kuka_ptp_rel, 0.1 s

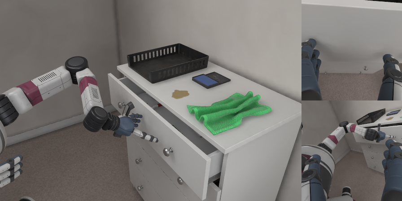R joints 170 74 70 141 4 -25 34, 453 -55 310, 0 100 -7, 96 -2 -27, 126, tips 0 -75 145, 23 74 147, 0 74 147, -23 74 147. L joints 147 63 63 125 36 93 16, 706 419 77, 62 58 -53, 68 -73 0, 126, tips 0 76 145, 23 -76 146, 0 -74 147, -23 -74 147. Torso joints 15. Camera 945 -408 726, -21 83 -51, 97 24 -2

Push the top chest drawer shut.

R: PTP_REL {A1 0.03, A2 0.18, A3 -0.03, A4 0.03, A5 -0.04, A6 -0.13, A7 0.02}
L: PTP_REL {A1 0.05, A2 0.11, A3 -0.10, A4 -1.61, A5 -0.08, A6 -1.39, A7 -0.99}
